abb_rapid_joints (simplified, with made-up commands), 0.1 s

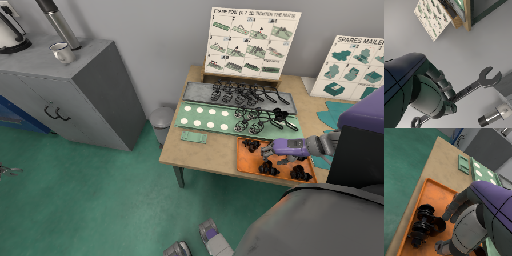R joints 82 115 -125 115 -5 19 49, 158 -416 42, 1 2 -100, 80 60 2, 36, tips 15 20 124, 23 68 123, 6 74 125, -10 40 66. L joints -2 58 13 106 -24 31 -9, 494 346 238, 100 -1 0, 1 100 0, 7, tips 14 -37 125, 22 -59 126, 4 -59 126, -10 -41 66. Torso joints 464. Base. Head -30 55. Camera 133 -35 560, 50 -29 -82, -50 -87 0
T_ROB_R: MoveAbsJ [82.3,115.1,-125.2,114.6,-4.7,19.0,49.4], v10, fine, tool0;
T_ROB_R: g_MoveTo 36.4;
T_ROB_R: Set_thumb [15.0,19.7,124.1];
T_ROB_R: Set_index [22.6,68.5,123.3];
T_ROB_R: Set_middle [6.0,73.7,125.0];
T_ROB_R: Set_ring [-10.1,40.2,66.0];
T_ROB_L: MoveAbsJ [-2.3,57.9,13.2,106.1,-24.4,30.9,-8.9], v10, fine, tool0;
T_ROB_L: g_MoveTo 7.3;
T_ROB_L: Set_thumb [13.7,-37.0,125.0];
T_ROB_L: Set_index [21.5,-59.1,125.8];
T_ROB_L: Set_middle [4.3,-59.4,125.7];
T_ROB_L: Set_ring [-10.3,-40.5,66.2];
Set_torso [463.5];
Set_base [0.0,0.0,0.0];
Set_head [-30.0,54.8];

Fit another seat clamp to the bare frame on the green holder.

T_ROB_R: MoveAbsJ [80.9,114.8,-124.6,116.2,-5.4,16.0,49.4], v80, fine, tool0;
T_ROB_R: g_MoveTo 43.8;
T_ROB_R: Set_thumb [15.1,20.4,124.2];
T_ROB_R: Set_index [25.7,83.2,126.9];
T_ROB_R: Set_middle [5.9,73.1,125.2];
T_ROB_R: Set_ring [-10.1,40.0,65.4];
T_ROB_L: MoveAbsJ [-2.3,58.0,13.5,106.3,-24.4,30.9,-8.8], v20, fine, tool0;
T_ROB_L: g_MoveTo 0.0;
T_ROB_L: Set_thumb [15.3,-54.5,119.1];
T_ROB_L: Set_index [20.9,-50.5,122.8];
T_ROB_L: Set_middle [3.9,-52.0,122.5];
T_ROB_L: Set_ring [-10.3,-40.8,65.4];
Set_base [-0.1,-0.2,0.0];
